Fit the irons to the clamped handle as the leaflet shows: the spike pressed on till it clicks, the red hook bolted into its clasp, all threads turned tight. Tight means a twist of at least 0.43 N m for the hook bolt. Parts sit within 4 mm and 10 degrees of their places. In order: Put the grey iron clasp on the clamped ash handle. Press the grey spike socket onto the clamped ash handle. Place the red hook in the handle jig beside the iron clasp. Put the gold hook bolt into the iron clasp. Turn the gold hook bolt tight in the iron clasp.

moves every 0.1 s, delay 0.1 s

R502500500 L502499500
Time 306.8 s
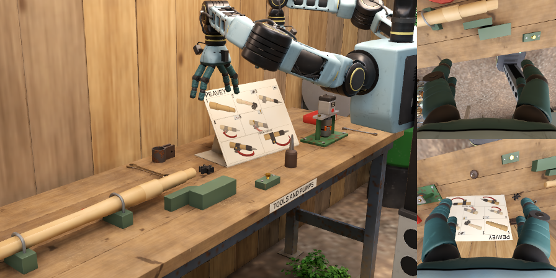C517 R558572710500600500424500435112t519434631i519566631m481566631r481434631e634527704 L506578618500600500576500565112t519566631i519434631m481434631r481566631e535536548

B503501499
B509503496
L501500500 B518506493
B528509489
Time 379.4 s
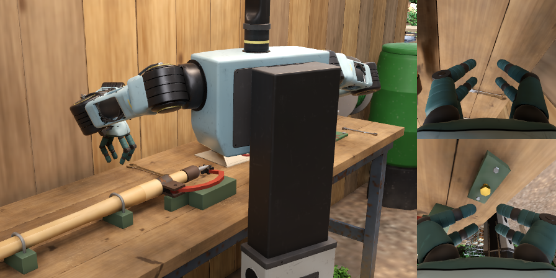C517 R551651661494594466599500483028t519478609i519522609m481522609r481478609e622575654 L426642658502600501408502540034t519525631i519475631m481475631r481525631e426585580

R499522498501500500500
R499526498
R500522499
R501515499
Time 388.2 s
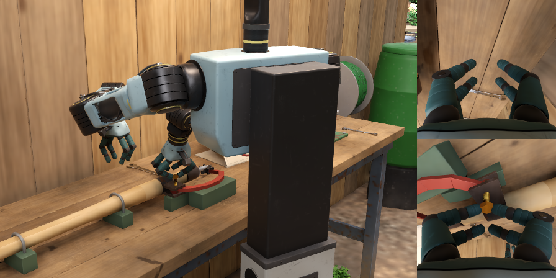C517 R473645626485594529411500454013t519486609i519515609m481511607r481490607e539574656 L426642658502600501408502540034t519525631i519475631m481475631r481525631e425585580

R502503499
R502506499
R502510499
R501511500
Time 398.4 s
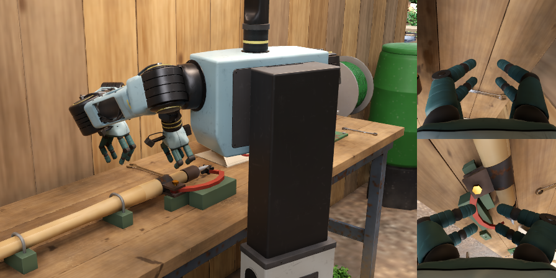C517 R479636626514596524448487585028t519478609i519522609m481522609r481478609e536574654 L426642658502600501408502540034t519525631i519475631m481475631r481525631e425585580

R499499499499462488500
R500503499499466489500
R501509499499474492500
R501512500499483494500
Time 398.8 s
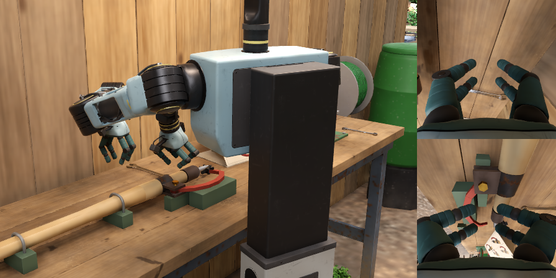C517 R478636625515594529417497555028t519478609i519522609m481522609r481478609e533571652 L426642658502600501408502540034t519525631i519475631m481475631r481525631e425585580

R502512500500491497500
R501508499
R502504499
hold
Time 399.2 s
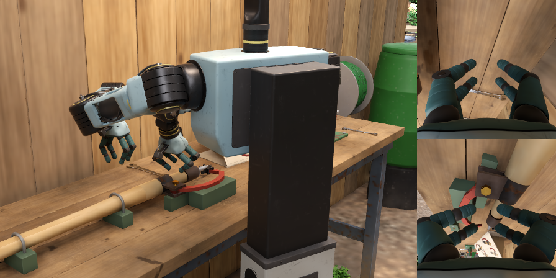C517 R478640626516594531411500545028t519478609i519522609m481522609r481478609e532571650 L426642658502600501408502540034t519525631i519475631m481475631r481525631e425585580

hold
R501500500
hold
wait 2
R502506499
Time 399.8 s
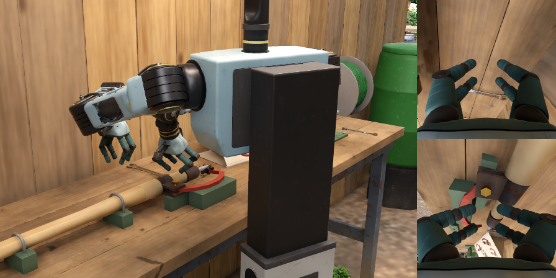C517 R478640626516594531411500545028t519478609i519522609m481522609r481478609e531572650 L426642658502600501408502540034t519525631i519475631m481475631r481525631e425585580

R503513499499500500500
R503522499
R502525500
R502522500
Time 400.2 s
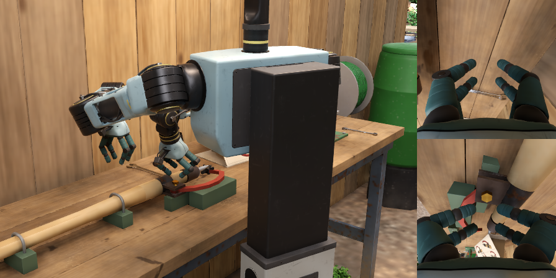C517 R478645625516594530411501545028t519478609i519522609m481522609r481478609e532573650 L426642658502600501408502540034t519525631i519475631m481475631r481525631e425585580

R502515500
R501507500
hold
hold
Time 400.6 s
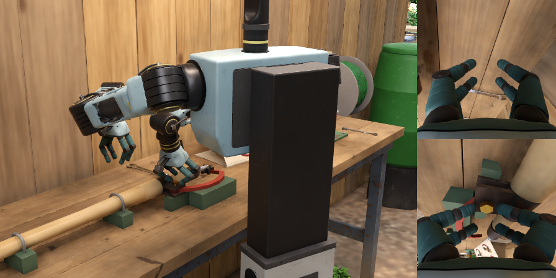C517 R479650626516594530411501545028t519478609i519522609m481522609r481478609e531576649 L426642658502600501408502540034t519525631i519475631m481475631r481525631e425585580

hold
Rt500505500i500495500m500495500r500505500
hold
Rt500505500i500495500m500495500r500505500
Rt500505500i500495500m500495500r500505500
Rt500501500i500499500m500499500r500501500
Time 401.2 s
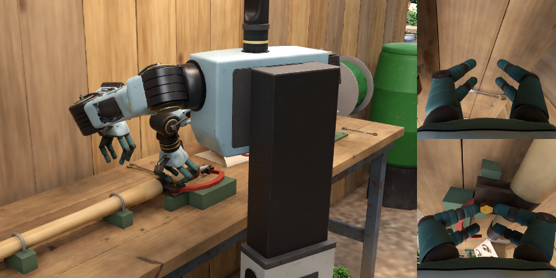C517 R478650626516594530411501545019t519483609i519518609m481518609r481482609e531576649 L426642658502600501408502540034t519525631i519475631m481475631r481525631e425585580

Rt500505496i500491495m500492495r500508495
Rt500510492i500484488m500485488r500515488
Rt500513489i500480482m500481483r500519483
Rt500511491i500483485m500488490r500512490
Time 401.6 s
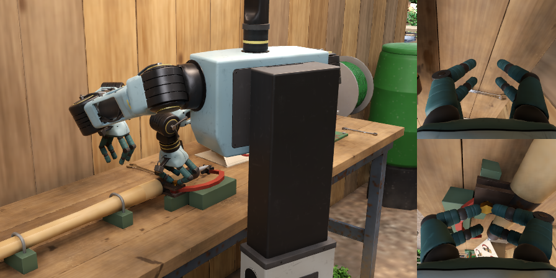C517 R478650626516594530411501545012t519486608i519514608m481509605r481490605e531576649 L426642658502600501408502540034t519525631i519475631m481475631r481525631e425585580

Rt500511493i500484488m500494498r500506498
Rt500509495i500486490m500496500r500504500
Rt500508496i500488492m500497500r500503500
Rt500507497i500489493m500499500r500502500
Rt500505498i500492495m500501501r500500501
Rt500503499i500494497m500503502r500497502
R502501500i500496497m500504502r500496502
R502502500500502500500t500502499i500496498m500504502r500496502
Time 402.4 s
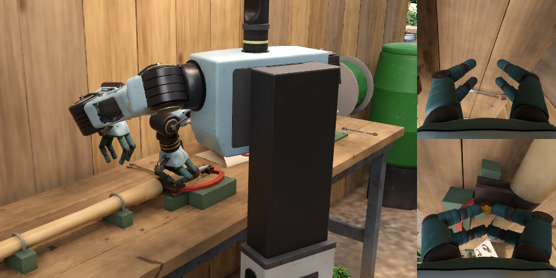C517 R478650626516594530411501545012t519486609i519514609m481507605r481493605e531576649 L426642658502600501408502540034t519525631i519475631m481475631r481525631e425585580

R504502499500514500500i500497498m500503502r500496502
R505502497500529500500i500496498r500498501
R507502494500547500500t500503499i500494497m500499500r500501500e500517493
R508501492500561500500t500504498i500493496m500497498r500503498
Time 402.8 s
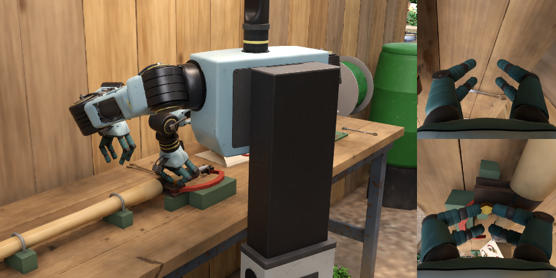C517 R479650625519594527417501556013t519486609i519515609m481511607r481489607e531577648 L426642657502600501408502540034t519525631i519475631m481475631r481525631e425585580

R507501490500569500500i500492496m500496498r500504498
R506501488500572499500i500493496m500498498
R503501487500573499500r500501500
R501501487500574499500i500495498m500501501r500498501
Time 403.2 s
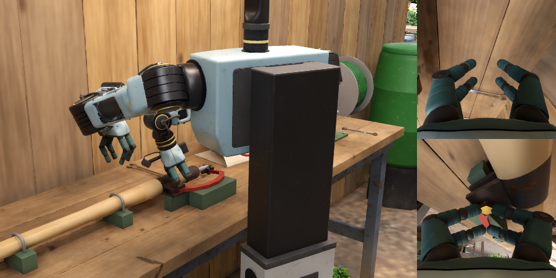C517 R481650622532594507476501597012t519486609i519514609m481508606r481492606e533583647 L426642658502600501408502540034t519525631i519475631m481475631r481525631e426585580

R498501488500574499500t500503499i500496498m500502502
R496501489500574500500t500501500i500498499m500504503r500496502
R494502490500573499500i500497499m500503502e528520509
R492502492500573499500t500502499r500499501e530521508
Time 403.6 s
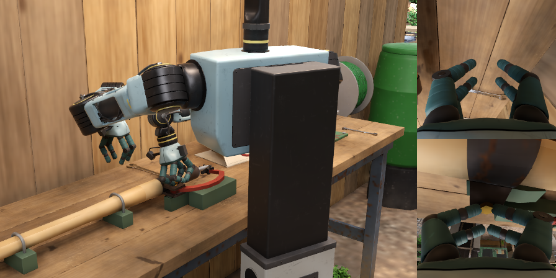C517 R480650617527594480557501582013t519486609i519515609m481509607r481490607e539588650 L426642658502600501408502540034t519525631i519475631m481475631r481525631e425585580

R491502495500574499500t500504498i500494497m500499498r500502499
R490502497500574500500i500493497m500497498r500503498
R490501499499574500500t500505497i500492496m500496497r500504497
R490501502499574500500r500502498
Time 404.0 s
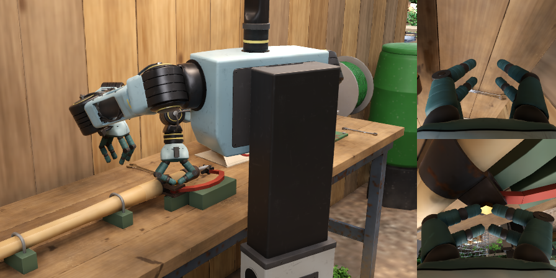C517 R476651615503595468599501512012t519486609i519514608m481510607r481490607e548595653 L426642658502600501408502540034t519525631i519475631m481475631r481525631e425585580

R491501504499574500500t500504498i500493497m500499500r500501500
R492501506499574501500i500494497m500501501r500499501e521520494
R493501508500574501500i500495497e516522489
R495502510500574501500t500504499i500495498
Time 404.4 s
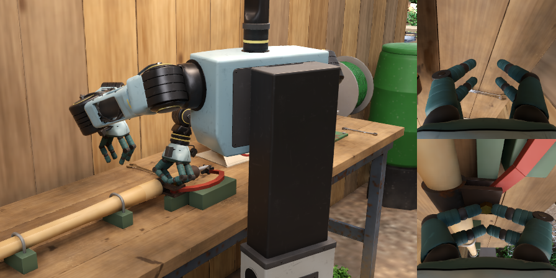C517 R472651616478595476575501434012t519486609i519514608m481508606r481492606e557600653 L426642658502600501408502540034t519525631i519475631m481475631r481525631e425585580

R497502511500574501500t500503499i500496498m500501501r500499501
R500502511500574501500
R503502511500574501500r500499501
R505502511500572501500m500501500
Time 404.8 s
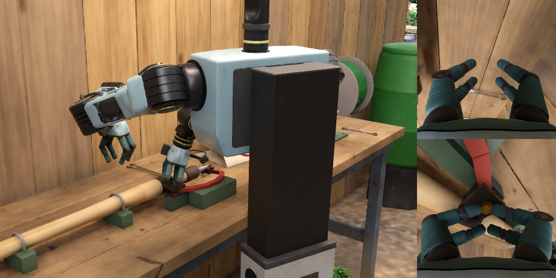C517 R470651620467594501501501400012t519486609i519514609m481509607r481491606e559607648 L426642658502600501408502540034t519525631i519475631m481475631r481525631e425585580

R506502509500565501500
R506502506501554501500
R505502504501535501500t500504498m500500499r500500499
Ri500494497m500499499r500501499
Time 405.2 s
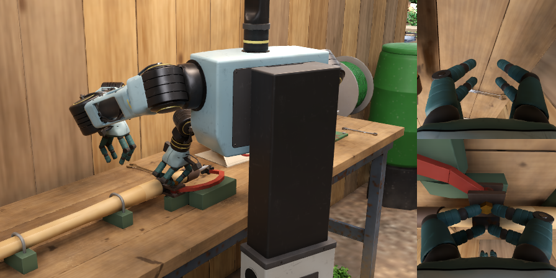C517 R471651624476594523432501426012t519486609i519514608m481509607r481490607e555613638 L426642658502600501408502540034t519525631i519475631m481475631r481525631e425585580

hold
R502502500t500505498m500498499
Ri500493497r500501499
hold
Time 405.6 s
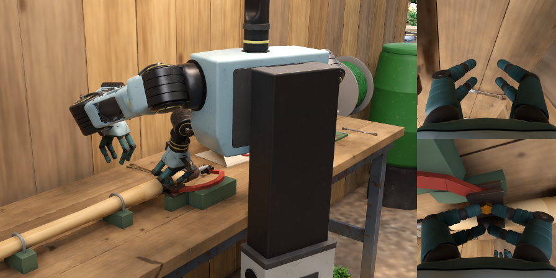C517 R472651625480594526422501438012t519486609i519514608m481508606r481491606e554614636 L426642658502600501408502540034t519525631i519475631m481475631r481525631e426585580

Rt500504498i500494497e498495506
Rm500501500e496486516
Ri500495498m500501501r500499501e493477525
Rm500502501e491472528
